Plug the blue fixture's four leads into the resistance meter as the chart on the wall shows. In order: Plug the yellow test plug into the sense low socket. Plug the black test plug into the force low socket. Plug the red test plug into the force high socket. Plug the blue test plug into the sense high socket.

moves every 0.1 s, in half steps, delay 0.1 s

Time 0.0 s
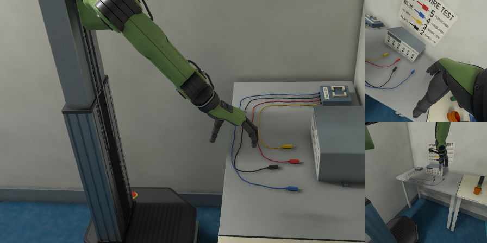C533 R523703530500600500599500489096t515488623i521606624m504606625r487607622e459595521

hold
Rm500498500
Ri498500500m500481499r500489501
Ri496500500m500456485r500458494
Ri495500500m502444462r502436467
Rm502458456r503448447
Ri498500500m502482468r502477457
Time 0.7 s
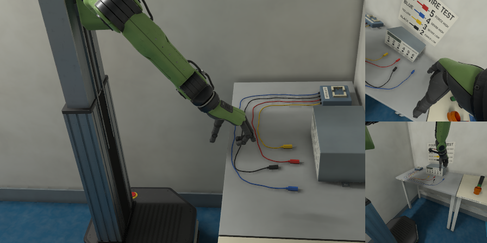C533 R523703530500600500599500489076t515488623i517605624m505553600r488551604e459595521

Rr501496478
Rm500499494r500499493
Rt500501500i500499500m500500496r500500495
R490506494500504500500t500509501i500491501
R475518486501512497500t500513501i500488501m500500498r500501498
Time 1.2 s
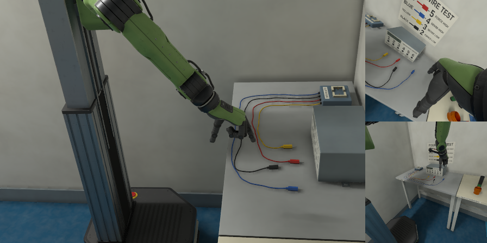C533 R523703530500600500599500489070t515489623i516604624m506544575r490539567e458595521

R457530477503522496500t500514499i499485495
R442538469502530495500t500512493i500486489
R438540466502534495500t500513486i501486483
R440536470502534495500t500511485i501489488
R444532472500536496500t501512489i501490494
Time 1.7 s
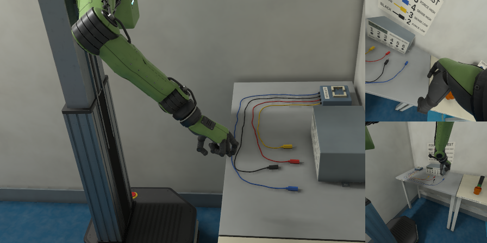C533 R510712523504600501593496465035t515511615i516579611m506544574r490540566e444606516

R446530473500536496500t502512494i501490498
R449528474500534496500i501488500
R451526478500534496500t501510499i501495500
R452526480500534496500i500495500
R454524480500536496500t500505500i500497499
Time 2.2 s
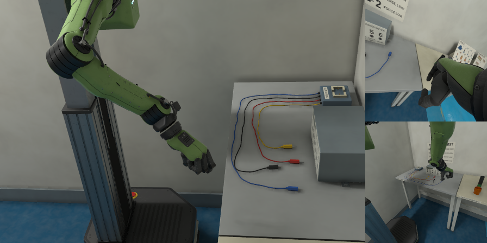C533 R496720516509600499577493436013t517527606i517566608m506543574r490540566e425620515

R457522481498536496500t500499500i500498499
R459520485498534496500t500500498i501493497m500500499r500500498
R462520488500534496500t500501500i500499500m500500501r501500500
R465520489500536496500t500503499i500497499m501500500r500500499
R466520490500536496500t501508498i501493498m500500497r500501498
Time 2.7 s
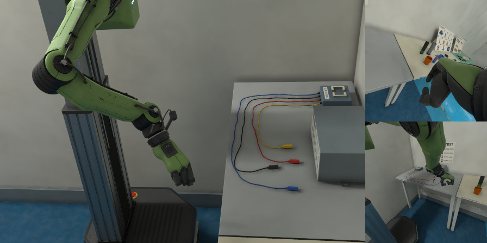C533 R485726511512599496551490415008t517530606i518561607m506543574r490540565e411633520

R469518491500534496500t500501500i500499500m500501500r499500500
R471518492500534496500t500499501i499503501m500500501r500500501
R475518495500536496500
R477516498500536496500m500500501
R478516500501534497500i500501501
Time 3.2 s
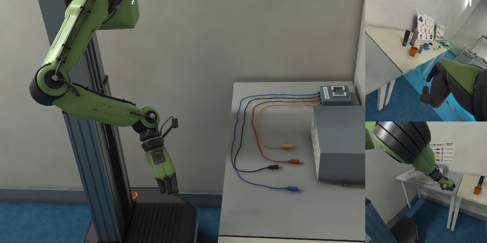C533 R477732509514599492520489403006t517532606i518562607m507543574r490540566e403646527

R482516500501534497500
R486516503502536495500
R489514505502534495500
R492514506502534495500
R495512507502534495500
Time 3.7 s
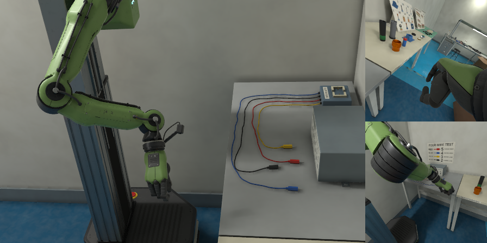C533 R473736510515598489487491401007t517531606i518563608m506544574r490540566e401658536

R497512508502534495500
R501510511503536496500
R505510513503536496500
R508508516502534495500
R511506517502534495500
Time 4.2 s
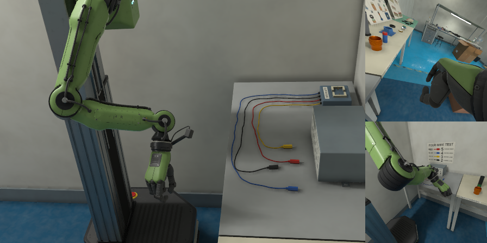C533 R473739512516598486455494411007t517531606i518563608m506544574r490540566e405670543

R515504517502534495500
R520502517502534495500
R523500520503536496500
R526496520503536496500
R525494519502530495500
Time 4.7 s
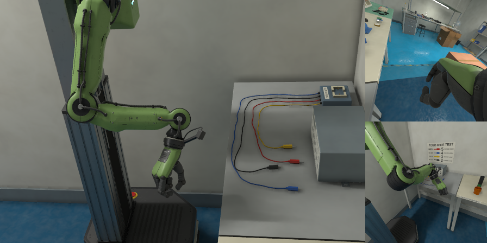C533 R478740517515597482428499430007t517531606i518563608m506544574r490540566e415679551

R522494516501524497500
R514496511502516499500
hold
hold
hold
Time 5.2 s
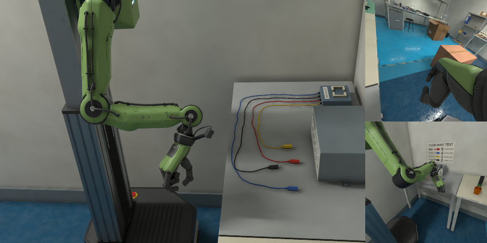C533 R482739520514597481418501442007t517531606i518563608m506544574r490540566e424683554

hold
B500500499
B500500491
B500500476
B500500460
R497500499 B500500447
R497500499 B500500438
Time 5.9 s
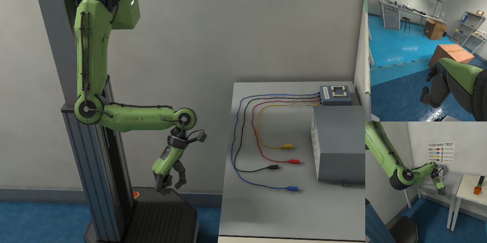C533 R474739516513597480415500447007t517531606i518563608m506544574r490540566e418683554

B500500431
B500500429
B500500430
B500500436
B500500445
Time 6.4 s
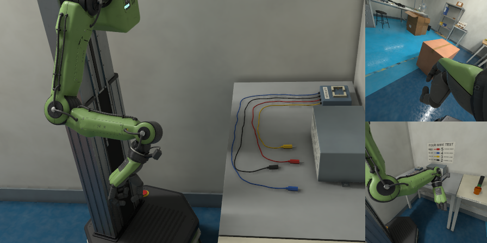C533 R440739507508597478405501470007t517531606i518563608m506544574r490540566e395683557

B500500457
B500500471
B500500486
R502498499 B507500497
B522500502
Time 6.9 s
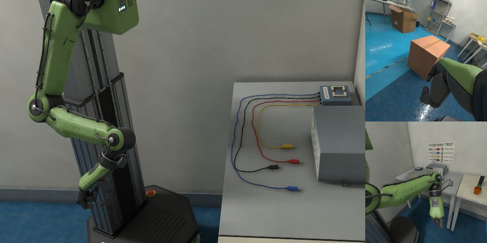C533 R420739505504597477401501484007t517531606i518563608m506544574r490540566e383683562

R505500497500500500500 B537500502
B544500502
B541500501
R498500501 B529500501
hold
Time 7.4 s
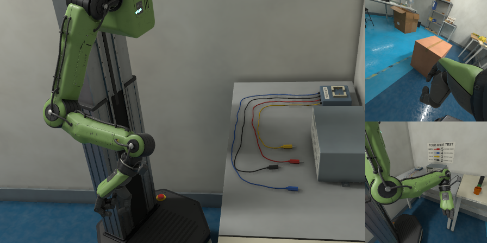C533 R437739495504597477401501484007t517531606i518563608m506544574r490540566e398683552

B502500505
B499500512
B499500521
B500500530
R505500497 B500500539
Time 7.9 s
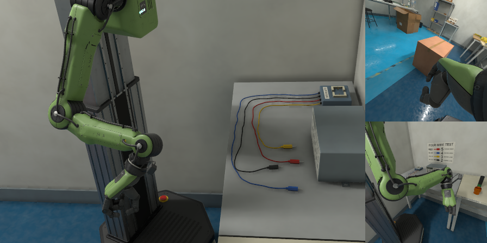C533 R442739495506597477402501481007t517531606i518563608m506544574r490540566e403683549

B500500545
R499498503 B500500552
B500500558
B500500564
B500500570
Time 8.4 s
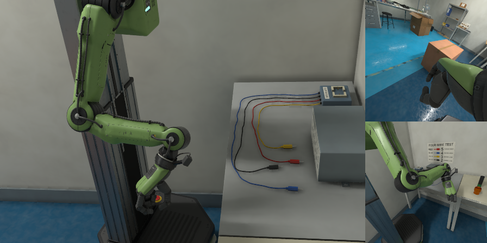C533 R467739497510597478407501463007t517531606i518563608m506544574r490540566e419683545

B500500574
B500500577
B500500580
B500500581
B500500583
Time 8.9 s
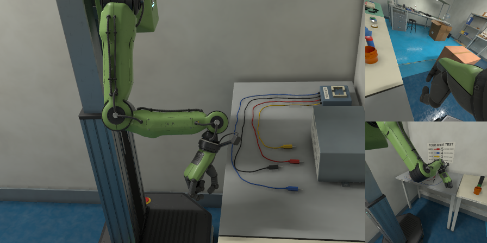C533 R504739511515597482421501439007t517531606i518563608m506544574r490540566e444683543

R501500502 B500500584
B500500582
B500500581
B500500578
B500500576
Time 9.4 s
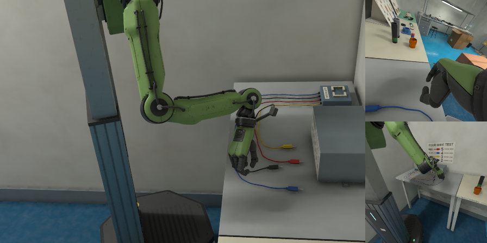C533 R538739537520597487443501418007t517531606i518563608m506544574r490540566e471683549

B500500571
B500500566
B500500560
B500500554
B500500547
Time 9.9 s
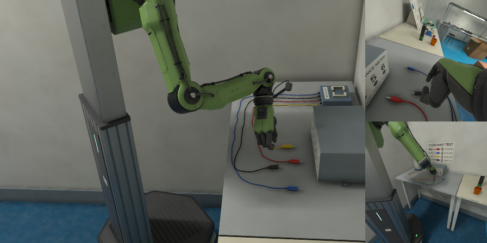C533 R559739567523597493466501406007t517531606i518563608m506544574r490540566e492683561

R499500498 B500500539
B500500532
B500500524
B500500516
R499500498
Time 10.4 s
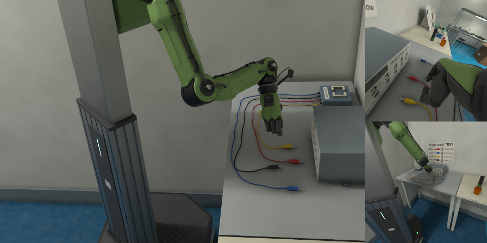C533 R567739584524597496480501402007t517531606i518563608m506544574r490540566e501683569

hold
hold
hold
hold
R502512504500502504500
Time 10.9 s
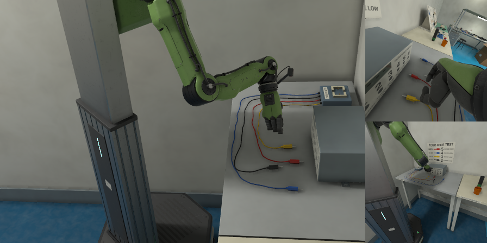C533 R568739585524597496481501402007t517531606i518563608m506544574r490540566e502683570

R503528505502504508500
R505542509502504513500
R504554512504506516500
R505562513505506515500
R505564513506504512500
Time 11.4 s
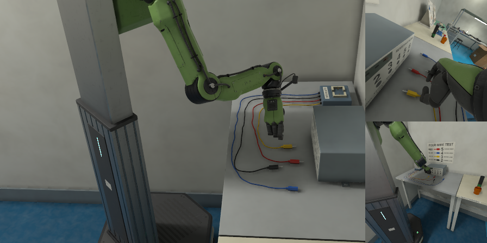C533 R568747587515599497477500403007t517531606i518563608m506544574r490540566e504686577

R503552510505502506500
R501540506506500499500
R501530502
R500522500504500498500
R501514502
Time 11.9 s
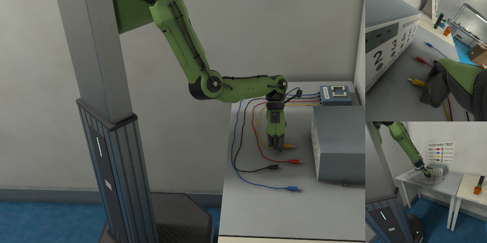C533 R569761589510600502475504403007t517531606i518563608m506544574r490540566e506688584

R501510502
hold
hold
Rt500504500i500497501
R500506504i500496501
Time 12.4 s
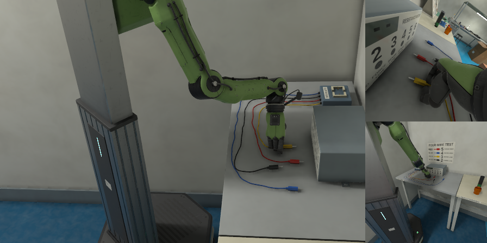C533 R569762589510599503475505403007t517531606i518562607m506544574r490540566e507688585

Rt500504500
Rt500503500i500496501
Ri500497501
Ri500497501
Rt500502500i500497501
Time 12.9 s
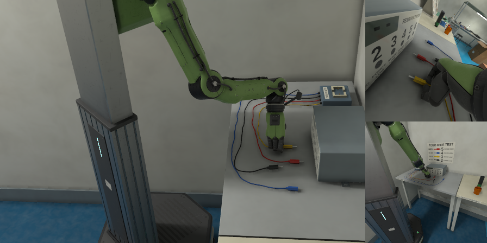C533 R569762589510599503475505403000t517537606i519556607m506544574r490540566e507688585

Rt500502500i500501501
Rt500500499i500500501
Rt500503498i500497499m500500498r500500498
R501500502t501505497i501494498m500500497r500500497
R501496502m500500497
R500488500498500501500m500500497r500500497
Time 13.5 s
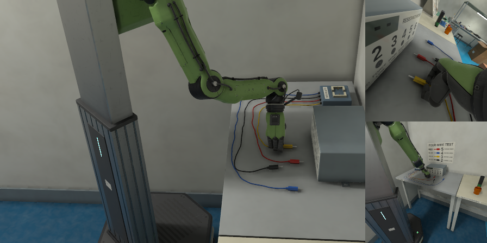C533 R569762590510599503475506403000t517538605i519555607m506544572r490540564e507688585

R500480500t500504498m500500497r500500497
R499474498496498502500t500502499i500498499m500500497
R499466494495498503500t500502500i500499500m500500497r500500497
R498460483492498502500m500500497r500501498
R498458474490496503500
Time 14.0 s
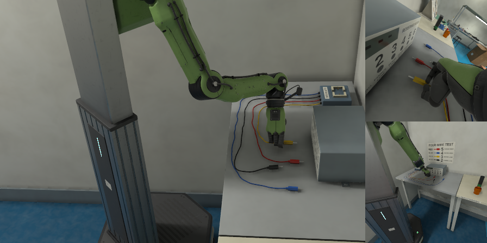C533 R569757589509600500476502403000t518537606i519554607m507544568r490540560e507687583

R507476474i500498499r500501500
R519496479498498501500
R523506488m500500501
R520504495
R508502498
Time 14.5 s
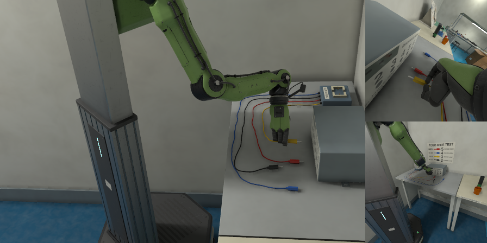C533 R572752583508600496478498402000t517537606i519555607m507544566r490542559e509685580

R502500499
hold
hold
R511502499502500495500
R523504497503498492500
